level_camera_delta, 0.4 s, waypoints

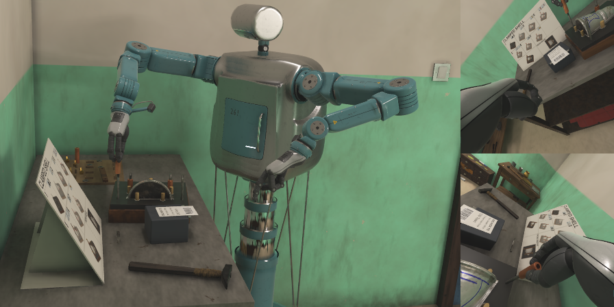R -315 498 1746, -1 100 -2, -17 -2 -99, 9, tips 16 33 125, 22 57 125, 5 56 125. L 164 547 1600, 0 100 0, 87 0 49, 0, tips 33 -78 95, 29 -110 121, 5 -40 64. Base. Camera 1535, 2 26 97, 100 -6 0

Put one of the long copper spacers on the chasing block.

R500507500500500500491t501513497i499491497m500496498 L500500500t500500500i500500500m500500501 B500500500
